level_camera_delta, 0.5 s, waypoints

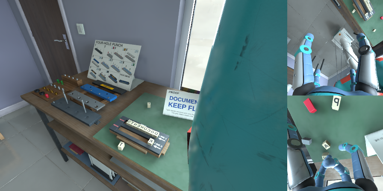R 404 386 420, 0 100 0, -9 0 100, 73, tips 0 -104 100, 21 0 123, 0 -17 79, -22 0 124. L -202 -11 104, 0 100 0, 50 0 87, 126, tips 0 73 123, 73 0 123, 0 -73 123, -73 0 123. Base. Head -60 32. Camera 466, 0 53 85, 100 0 0

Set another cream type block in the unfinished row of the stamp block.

R554506515500568499499t500499500i500500500m500500500r501500500 L500499500 B500500500 E503499
